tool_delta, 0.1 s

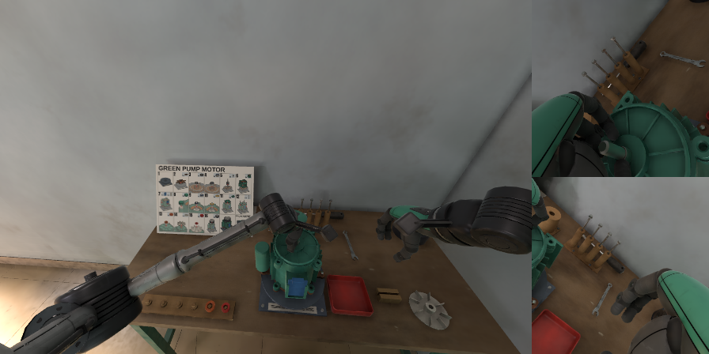R 279 374 272, 1 100 0, -2 0 100, 39, tips 15 20 124, 24 74 126, 6 73 125, -10 40 66, -21 39 59. L 84 472 355, 2 100 -3, -45 -2 -89, 12, tips 17 -30 105, 17 -70 108, 6 -45 62, -10 -43 56, -22 -42 51. Base. Camera 691, 0 57 82, 100 0 0

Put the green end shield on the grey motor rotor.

R500499500500500500499t500500499i500500500r500500499l500500500 L501502499500500500501t500501500i500499500m500501501r500500500l501501501 B500500500
